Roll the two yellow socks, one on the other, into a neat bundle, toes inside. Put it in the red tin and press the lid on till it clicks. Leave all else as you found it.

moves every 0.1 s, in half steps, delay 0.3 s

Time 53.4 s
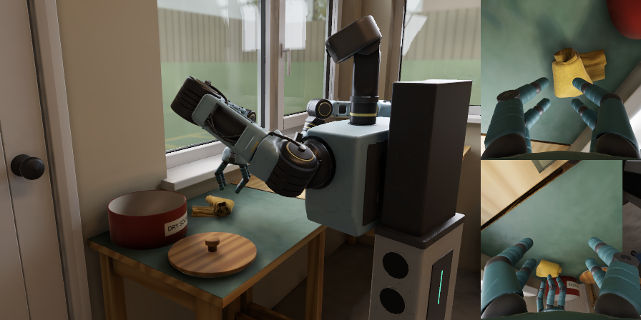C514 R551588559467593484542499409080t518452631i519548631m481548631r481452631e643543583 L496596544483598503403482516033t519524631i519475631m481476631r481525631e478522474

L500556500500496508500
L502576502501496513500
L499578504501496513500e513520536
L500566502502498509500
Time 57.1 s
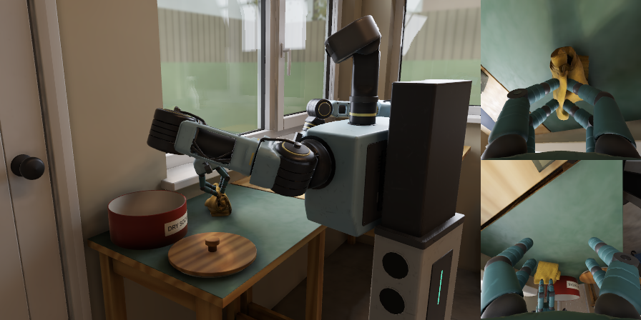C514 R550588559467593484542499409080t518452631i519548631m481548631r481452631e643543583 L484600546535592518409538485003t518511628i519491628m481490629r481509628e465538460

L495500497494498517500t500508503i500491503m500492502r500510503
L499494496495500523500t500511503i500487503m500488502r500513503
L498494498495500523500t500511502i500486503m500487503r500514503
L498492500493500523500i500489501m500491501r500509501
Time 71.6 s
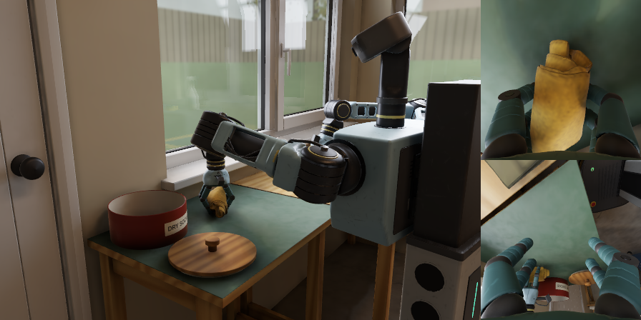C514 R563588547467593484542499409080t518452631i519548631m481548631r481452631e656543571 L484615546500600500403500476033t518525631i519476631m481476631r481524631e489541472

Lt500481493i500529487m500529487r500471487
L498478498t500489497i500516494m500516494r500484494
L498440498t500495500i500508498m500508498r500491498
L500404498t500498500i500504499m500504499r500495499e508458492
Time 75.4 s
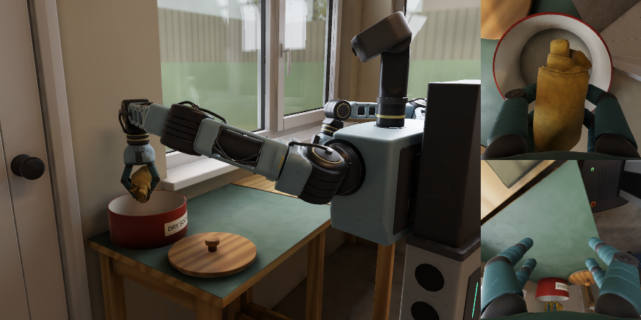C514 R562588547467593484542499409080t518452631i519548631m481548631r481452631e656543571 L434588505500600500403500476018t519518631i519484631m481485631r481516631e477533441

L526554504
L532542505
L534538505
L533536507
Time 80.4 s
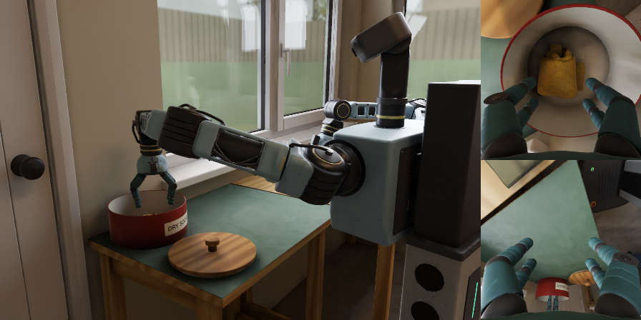C514 R562588547467593484542499409080t518452631i519548631m481548631r481452631e656543571 L443591506499600501403500475072t519544631i519456631m481456631r481544631e477534437

L586494423t500493499i500511499m500511499r500489499
L588500423t500496500i500502500m500502500r500498500
L588502425t500493499i500512499m500512499r500489499
L586508427t500499500i500501500m500501500r500499500
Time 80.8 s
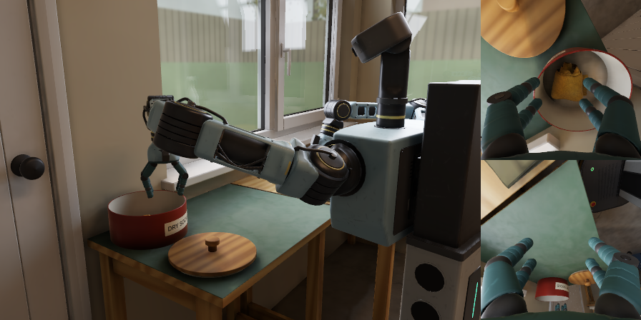C514 R562588547467593484542499409080t518452631i519548631m481548631r481452631e656543571 L454583496499600501403499475062t519540631i519462631m481462631r481538631e478530424

L583518428t500496500i500501500m500501500r500499500
L580536433t500496500i500505500m500505500r500495500
L575550438i500502500m500501500r500498500
L572562444499502496500t500495500i500509499m500509499r500491499
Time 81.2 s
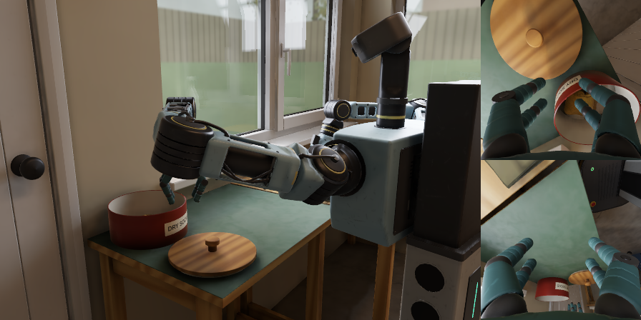C514 R562588547467593484542499409080t518452631i519548631m481548631r481452631e655543571 L469583483499600501403499475048t519534631i519470630m481470631r481531631e479535408

L564564449t500500501i500500501m500501500r500499500
L546548465t500500501i500498500m500498500r500502500
Lt500501500i500496501m500496501
L510508494
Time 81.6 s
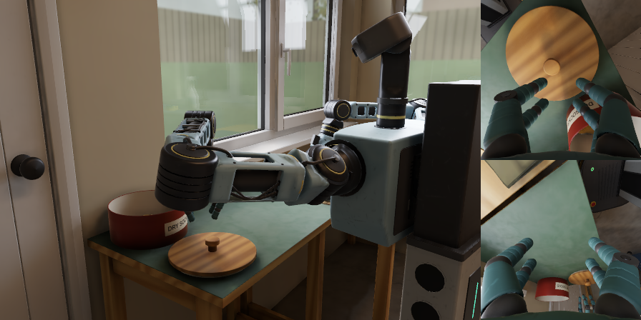C514 R562588547467593484542499409080t518452631i519548631m481548631r481452631e655543571 L481592472499600501403499476038t519529631i519474630m481474630r481526630e482545397

hold
hold
hold
hold
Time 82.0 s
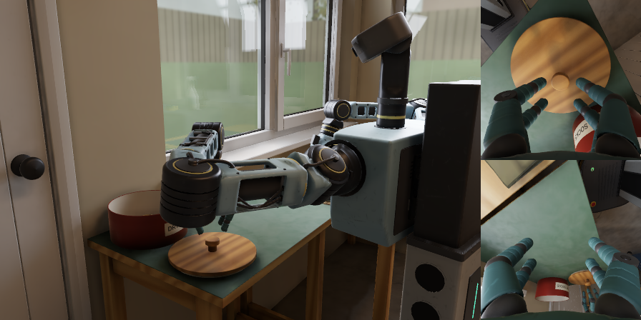C514 R562588547467593484542499409080t518452631i519548631m481548631r481452631e655543571 L485597469500600501403500476042t519529631i519471631m481471631r481529631e484550393

L506522499t500497500i500505499m500504499r500497500
L510544500500500502500t500492498i500513497m500513497r500489498
L510554500t500497500i500505499m500505499r500496500
L506550499t500501501i500497501m500498501r500501501
L504544499t500503501
L502538498
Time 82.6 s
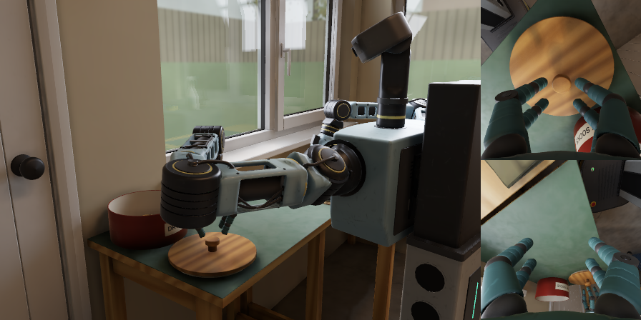C514 R562588547467593484542499409080t518452631i519548631m481548631r481452631e655543571 L486600469500600500403500476035t519526631i519475631m481475630r481526630e484551393

L502524500i500498500m500498500
hold
hold
L500500498t500499500i500501500m500501500r500499500
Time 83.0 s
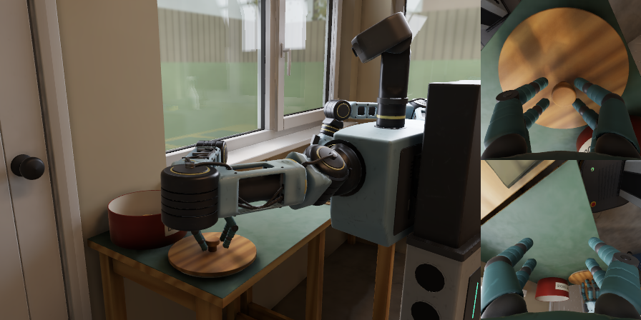C514 R562588547467593484542499409080t518452631i519548631m481548631r481452631e655543571 L487608469500600500403500476037t519527631i519473631m481474631r481526631e484552393

Lt500495499i500509498m500509498r500491498
Lt500499500i500501500m500501500r500498500
Lt500493498i500511497m500510497r500489497
Lt500501501i500499501m500499501r500501501
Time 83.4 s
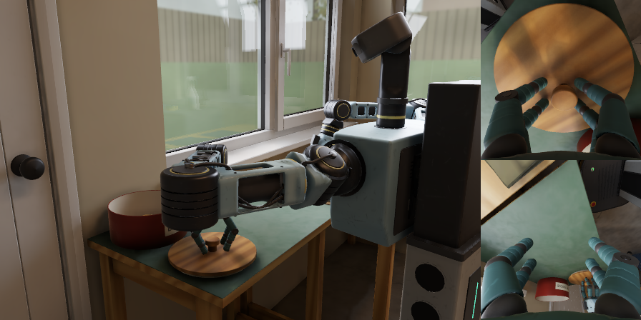C514 R562588547467593484542499409080t518452631i519548631m481548631r481452631e655543571 L486610469500600500403500476037t519527631i519473631m481473631r481526631e484552393

Lt500496499i500506499m500506499r500494499
Lt500498501i500500501m500500501r500501501
Lt500493498i500510497m500509497r500490497
Lt500499501i500499501m500499501r500501501
Lt500494498i500510497m500510497r500490497
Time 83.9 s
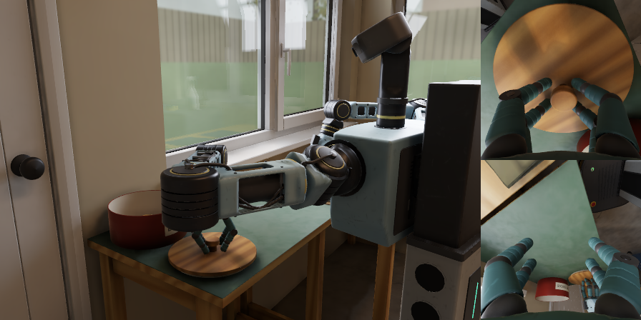C514 R562588547467593484542499409080t518452631i519548631m481548631r481452631e655543571 L486610469500600500403500476027t519523631i519479630m481479630r481520630e484553393

Lt500502501i500496502m500496502r500503502
Lt500494498i500509497m500509497r500490497
Lt500487495i500519492m500519492r500481491
Lt500477490i500532482m500532482r500468481
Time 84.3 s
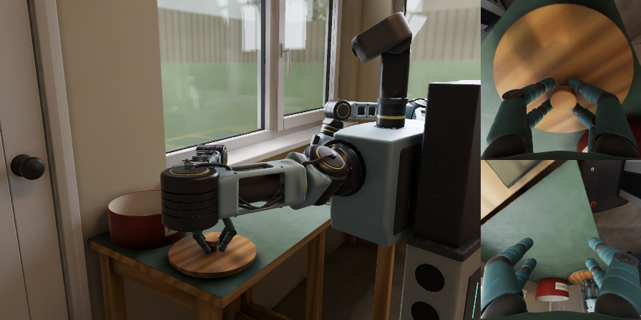C514 R562588547467593484542499409080t518452631i519548631m481548631r481452631e655543571 L486610469500600500403500476019t519519630i519484630m481483629r481516630e484553393

Lt500481490i500529482r500472482
Lt500483491i500527483m500524484r500473483
Lr500473482
Lt499484492m500524484
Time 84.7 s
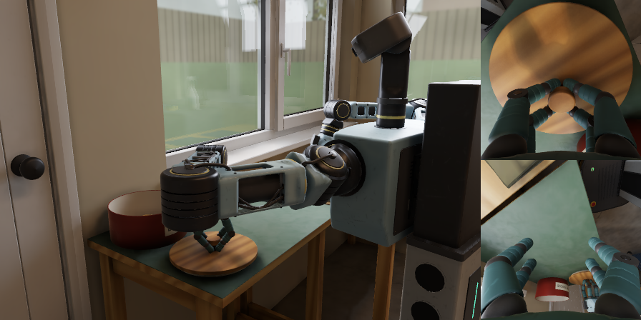C514 R562588547467593484542499409080t518452631i519548631m481548631r481452631e655543571 L486610469500600500403500476000t519510627i519493627m481495626r481506627e484553393

Lt499484492
hold
L502494500
L502474500
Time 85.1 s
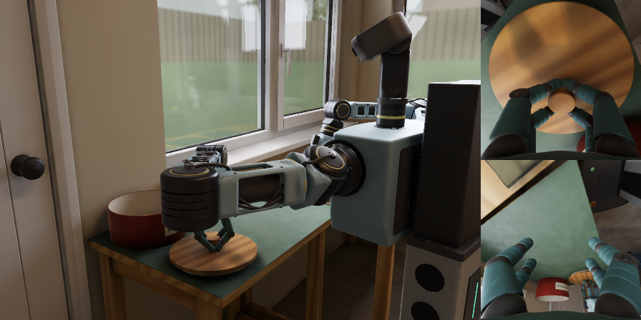C514 R562588547467593484542499409080t518452631i519548631m481548631r481452631e655543571 L486610469500600500403500476000t519508627i519495627m481495626r481506627e484553393

L502450500
L500422500
L498400502
L495386505
L487384512
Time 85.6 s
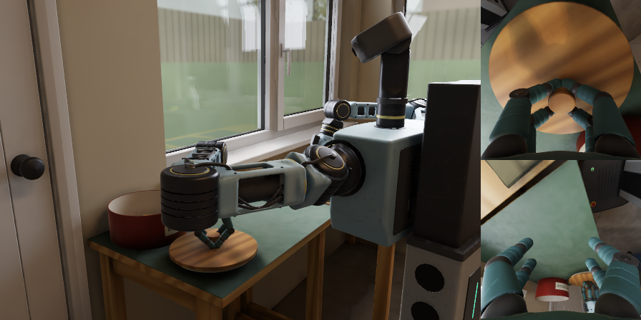C514 R562588547467593484542499409080t518452631i519548631m481548631r481452631e655543571 L486607469500600500403500476000t519508627i519495627m481495626r481506627e484552393

L463404529
L436432548
L414462565
L402484575
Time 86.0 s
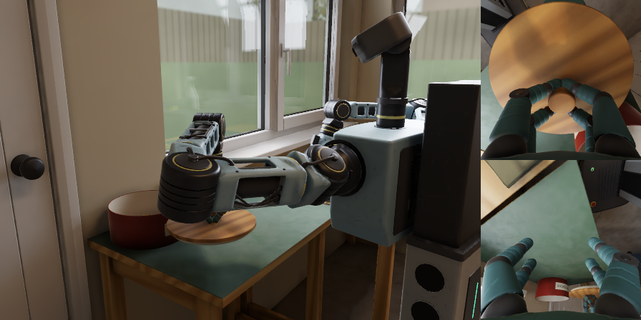C514 R562588547467593484542499409080t518452631i519548631m481548631r481452631e655543571 L485589470500600500403500476000t519508627i519495627m481495626r481506627e483548395

L397494578e480456584
L395498579e482462590
L393498579e487466596
L393498579e490476604
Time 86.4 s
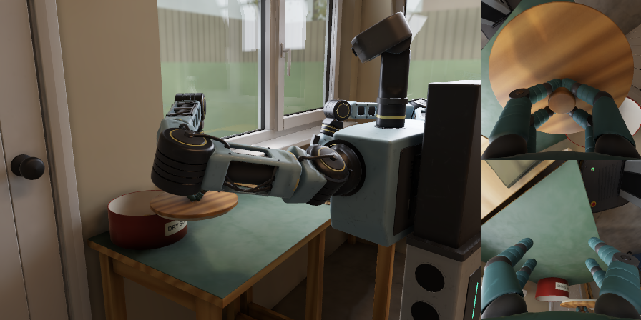C514 R562588547467593484542499409080t518452631i519548631m481548631r481452631e655543571 L472580480501600500403501476000t519508627i519495627m481495626r481506627e479539405

L393498579e494484613
L400502574e499494616
L424516557
L451530536
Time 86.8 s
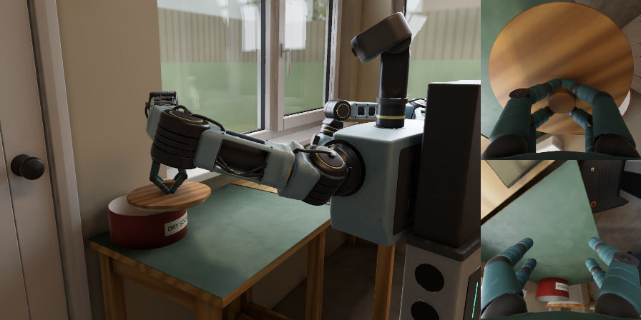C514 R562588547467593484542499409080t518452631i519548631m481548631r481452631e655543571 L454580494501600500403501476000t519508627i519495627m481495626r481506627e477533422

L476528515
hold
hold
hold
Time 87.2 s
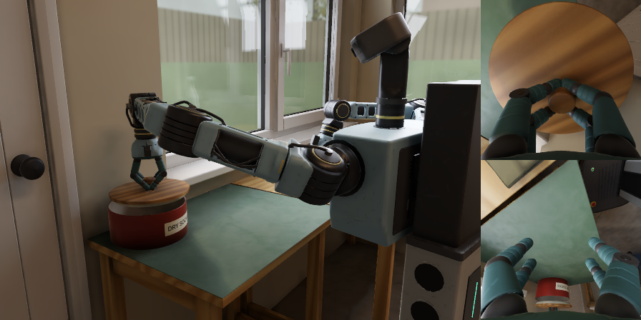C514 R562588547467593484542499409080t518452631i519548631m481548631r481452631e655543571 L440583505501600500403501476000t519508627i519495627m481495626r481506627e477534438

hold
L502508500
L502518500
L502524498
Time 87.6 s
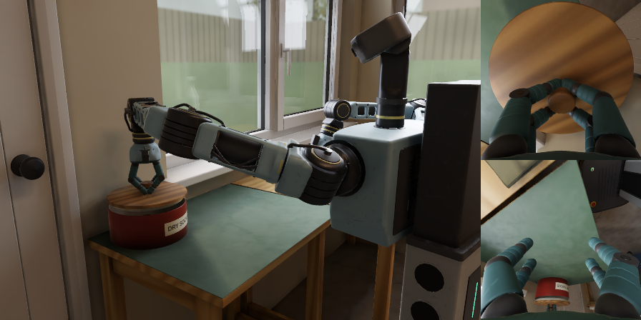C514 R562588547467593484542499409080t518452631i519548631m481548631r481452631e656543571 L438585506500600500403500476000t519508627i519495627m481495626r481506627e477535439

L502522498
L502520498
L502518498
L502518498
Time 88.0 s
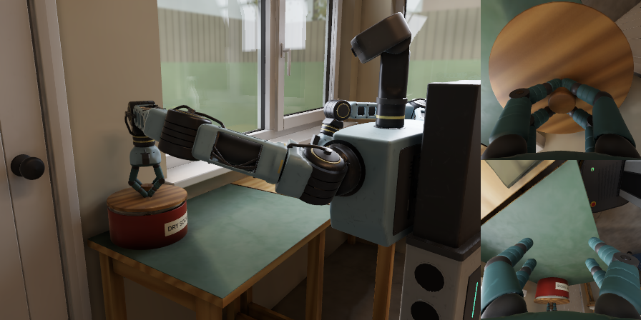C514 R562588547467593484542499409080t518452631i519548631m481548631r481452631e656543571 L438588506500600500403500476000t519508627i519495627m481495626r481506627e476536439

L502524498
L502526498
L502528498
L502528498
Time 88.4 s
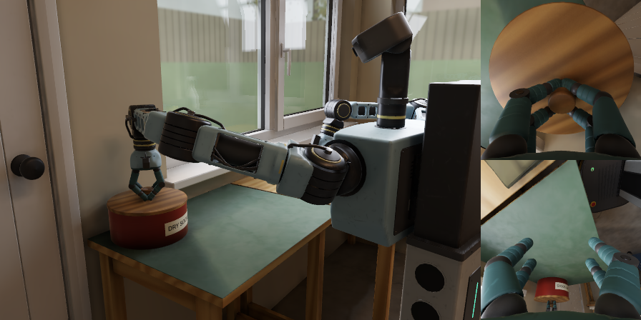C514 R563588547467593484542499409080t518452631i519548631m481548631r481452631e655543571 L438590506499600501403499476000t519508627i519495627m481495626r481506627e476537439

hold
L500518498
L500508498
L502496498
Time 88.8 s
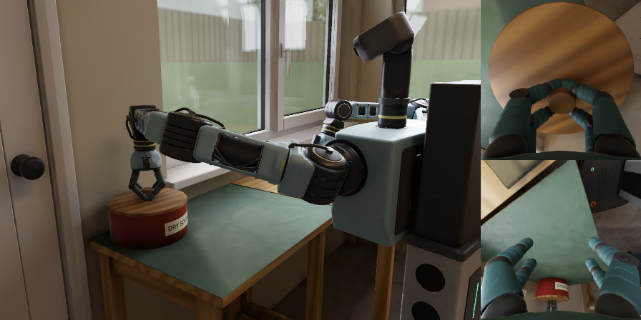C514 R563588547467593484542499409080t518452631i519548631m481548631r481452631e655543571 L438590506499600501403499476000t519508627i519495627m481495626r481506627e476537439

L502486498
L502484498
hold
hold
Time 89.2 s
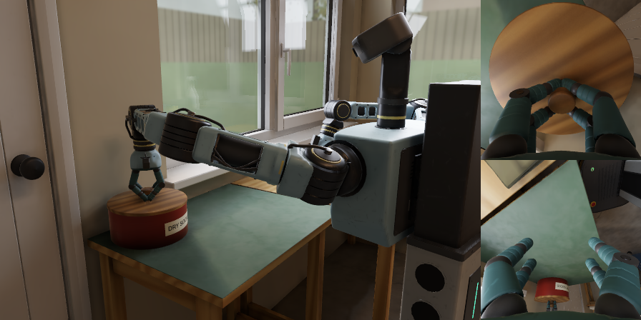C514 R562588547467593484542499409080t518452631i519548631m481548631r481452631e655543571 L438590506500600500403500476000t519508627i519495627m481495626r481506627e476537439

hold
hold
hold
L502496498
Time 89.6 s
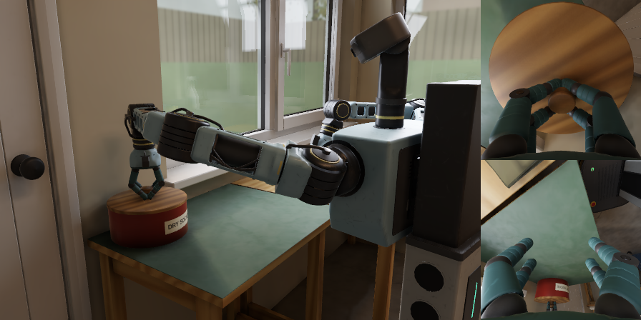C514 R562588547467593484542499409080t518452631i519548631m481548631r481452631e656543571 L438589506500600500403500476000t519508627i519495627m481495626r481506627e476537439

L504500499
L504502499e501496506
L504502499
hold
L502498498m500524485r500474483
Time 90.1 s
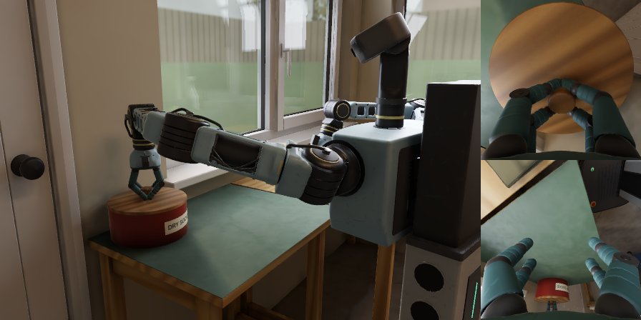C514 R562588547467593484542499409080t518452631i519548631m481548631r481452631e656543571 L438589506500600500403500476000t519508627i519495627m481495626r481506627e476537438

Lt499486494i500523486m500522487r500476485
Lt499487494i500522487m500521488r500477486
Lt499491497i500516492m500514493r500483492
Lt499502501i500501500m500499500r500499500
Lt499509503i500490503m500489503r500510503
Lt499510503i500489503m500488503r500512503
Lt499510503i500488503m500488503r500513503
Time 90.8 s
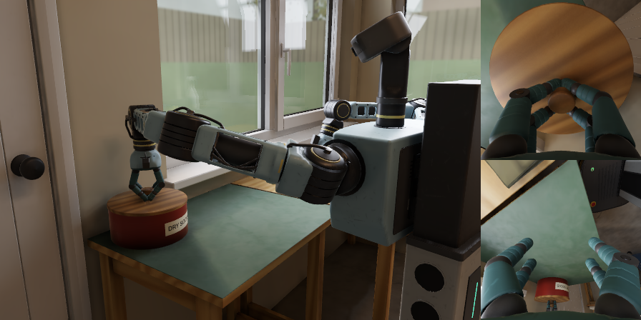C514 R562588547467593484542499409080t518452631i519548631m481548631r481452631e656543571 L438590506500600501403500476000t519507627i519494627m481495627r481506628e476536438

Lt500511503i500487503m500489503r500514503
Lt500509502i500489502m500494502r500511502
Lt500510501i500488501m500493501r500512501
Lt500508501m500494501
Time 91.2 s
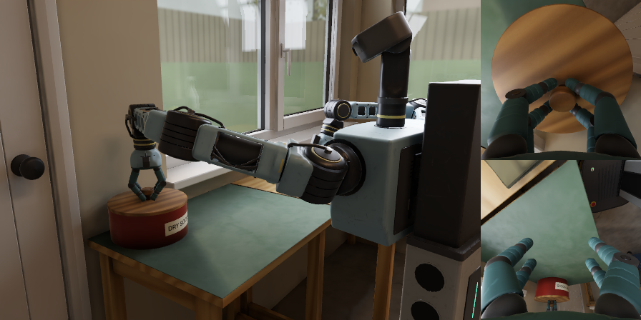C514 R563588547467593484542499409080t518452631i519548631m481548631r481452631e655543571 L439589506500600500403500476013t518515630i519486630m481485630r481514630e476536439

Lt500509500i500490500m500491500r500509500
hold
L500500498i500496500m500493500
L500480498t500495499i500507499m500506499r500493499
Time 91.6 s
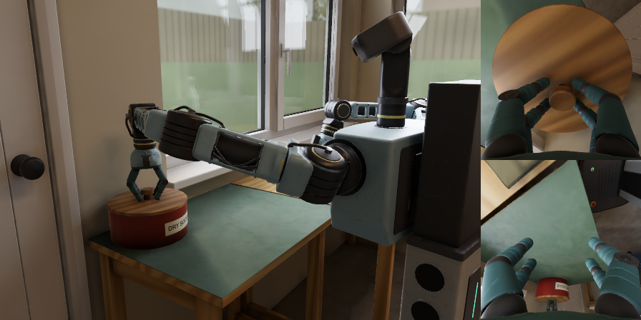C514 R563588547467593484542499409080t518452631i519548631m481548631r481452631e655543571 L439589506500600500403500476031t518523631i519476631m481479631r481524631e476536439

L503454497t500484496i500522494m500520494r500478494
L512430492t500475492i500534487m500533486r500466487
L522422484t500478491i500532485m500531484r500468485
L532432476t500492497i500513494m500512494r500486494
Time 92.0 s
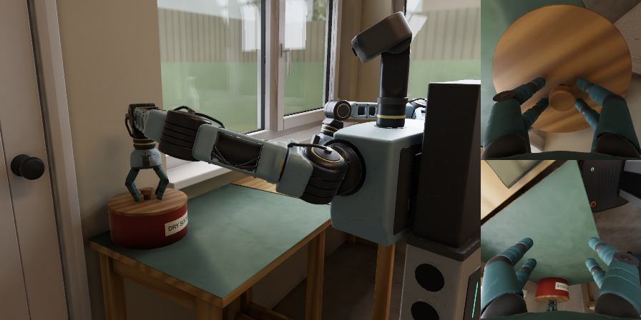C514 R562588547467593484542499409080t518452631i519548631m481548631r481452631e655543571 L438589506500600500403500476043t518530631i519470631m481473631r481530631e476536439

L537446471t500508504i500491505m500492504r500506503e507474467
L539458470t500521506i500474508m500475507r500522506e506480464
L539462470t500515505i500479508m500480507r500517506
L541462470t500516502i500478504m500479504r500520503
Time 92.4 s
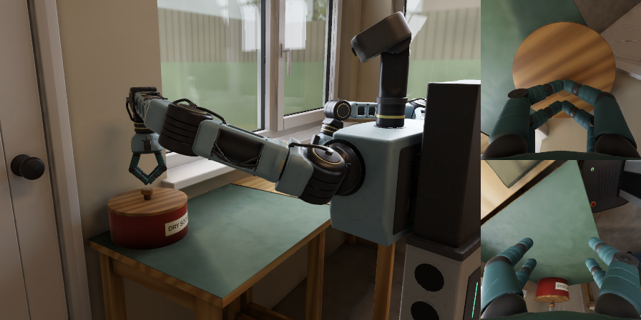C514 R562588547467593484542499409080t518452631i519548631m481548631r481452631e656543571 L441576504500600501403500476000t518508625i519497623m481496624r481507625e477532436

L541462470t500505500i500491501m500492501r500508501
L541462470t500508500i500489500m500490500r500510500
L539464472i500493500r500507500
L527474479i500495500
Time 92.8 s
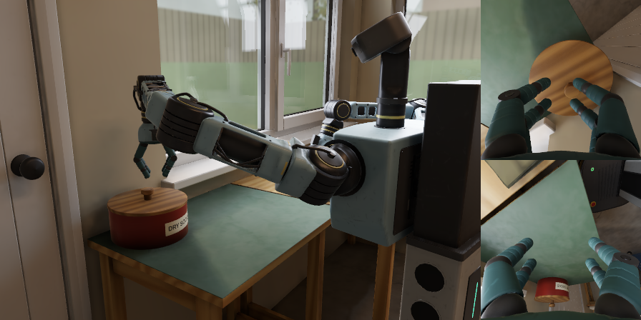C514 R562588547467593484542499409080t518452631i519548631m481548631r481452631e655543571 L448569499499600501403499476035t518527631i519475631m481475631r481525631e478529429

Lt500502500
hold
L502500498
hold
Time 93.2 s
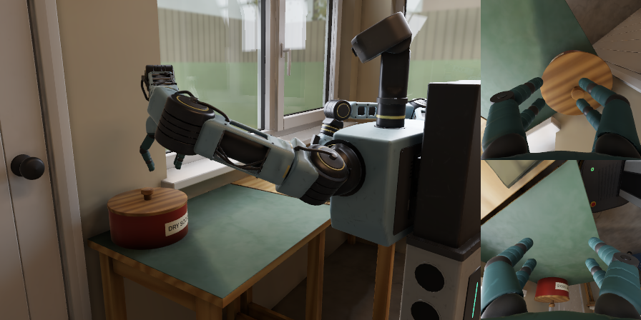C514 R562588547467593484542499409080t518452631i519548631m481548631r481452631e655543571 L454564494499600501403499476052t518534631i519466631m481466631r481534631e479528424

hold
L502498498
hold
hold
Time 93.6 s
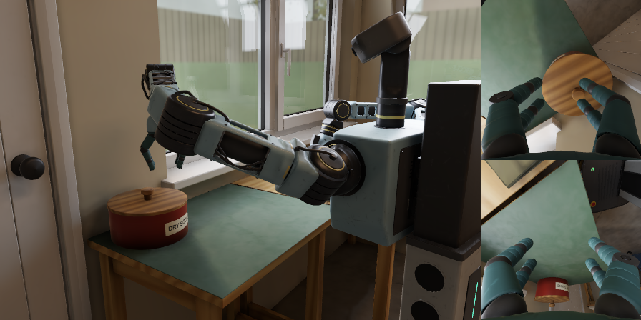C514 R562588547467593484542499409080t518452631i519548631m481548631r481452631e655543571 L454563494500600500403500476053t518535631i519465631m481466631r481535631e479528424

hold
hold
hold
hold
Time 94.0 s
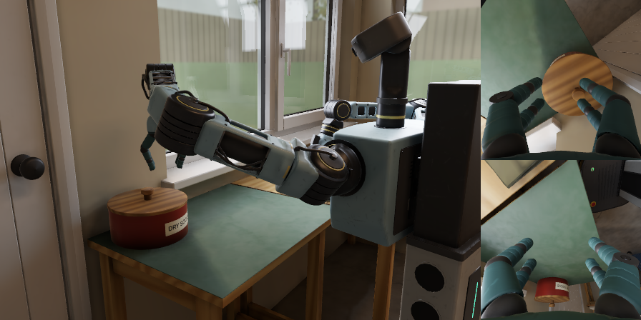C514 R562588547467593484542499409080t518452631i519548631m481548631r481452631e655543571 L454563494500600500403500476053t518535631i519465631m481466631r481535631e479528424

hold
hold
hold
hold
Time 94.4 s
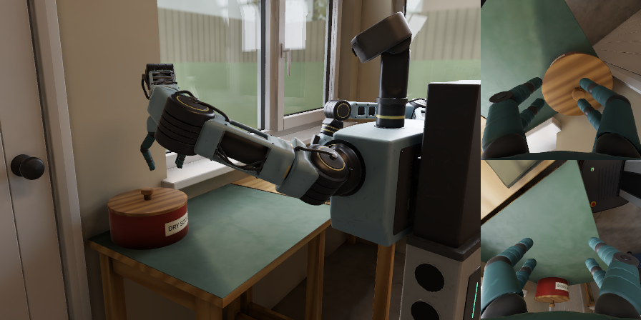C514 R562588547467593484542499409080t518452631i519548631m481548631r481452631e655543571 L454563494500600500403500476053t518535631i519465631m481466631r481535631e479528424

done
